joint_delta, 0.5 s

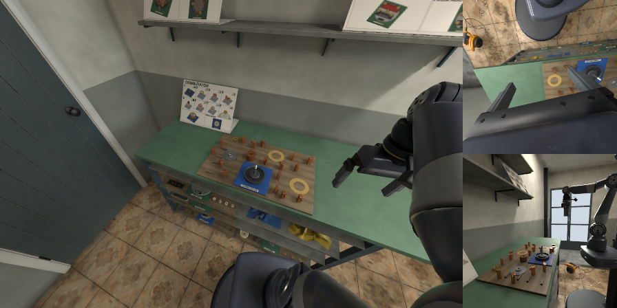R joints 25 -6 93 0 93 -25, 305 -112 343, 0 0 -100, 0 100 0, 110. Torso joints 513. Base. Camera 19 171 690, 68 15 -72, 22 -98 0

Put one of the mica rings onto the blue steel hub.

B539607439
